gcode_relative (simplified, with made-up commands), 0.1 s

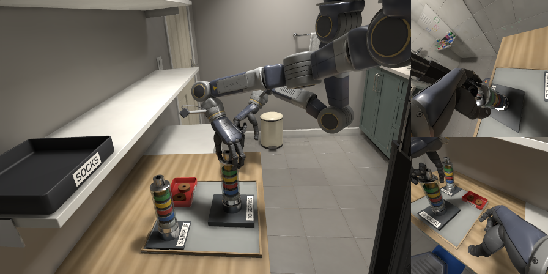R 379 -266 179, -8 42 -91, 98 20 0, 45, tips 15 6 125, 15 87 125, 6 44 74, -10 40 66, -21 39 59. L 430 -24 210, 0 0 -100, 70 -71 1, 64, tips 15 -7 125, 24 -86 126, 7 -86 126, -10 -40 66, -21 -39 59. Base. Camera 346 735 632, 18 -90 -40, -98 -15 -10

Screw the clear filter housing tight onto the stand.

T1 G91 G1 X0.0 Y0.0 Z0.0 A0.0 B0.0 C0.0 S44.1
T2 G91 G1 X0.0 Y0.1 Z-0.4 A0.4 B-0.1 C0.3 S39.1
T2 M100 (thumb) 0.0 -1.1 0.0
T2 M100 (index) 0.0 1.4 0.0
